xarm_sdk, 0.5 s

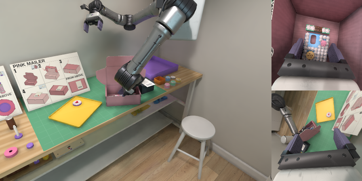R 515 -128 445, 1 70 -71, 94 -25 -23, 94. L 317 28 28, 65 12 -75, 19 -98 0, 76. Base. Camera 205 1009 664, 1 -86 -51, -100 -3 3
right.set_servo_cartesian([514.9, -127.9, 445.0, -162.2, -41.8, 63.3])
right.set_gripper_position(850)
left.set_servo_cartesian([316.6, 28.4, 27.6, 179.8, -41.1, 10.9])
left.set_gripper_position(684)
base.move(0.0, 0.0, 0.0)

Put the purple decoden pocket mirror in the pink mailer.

right.set_servo_cartesian([514.6, -127.6, 444.8, -162.2, -41.8, 63.3])
left.set_servo_cartesian([317.8, 29.6, 38.8, 179.8, -41.1, 10.9])
left.set_gripper_position(792)
base.move(0.1, 0.0, 0.0)
